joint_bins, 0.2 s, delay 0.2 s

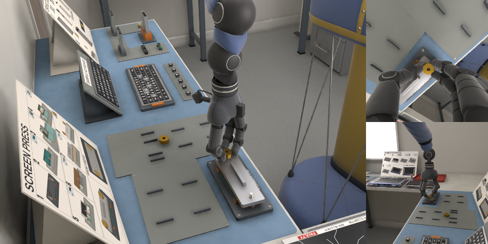R joints 104 2 -118 88 -63 15 -28, 756 155 56, 0 0 -100, -91 -42 0, 19, tips 0 -20 176, 15 20 177, -15 21 178. Torso joints 688. Camera 1212 802 703, -38 -73 -57, -86 50 -7

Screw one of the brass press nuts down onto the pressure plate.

123 131 135 128 122 121 193 5 128 128 128 128 128 128 128 128 128 129
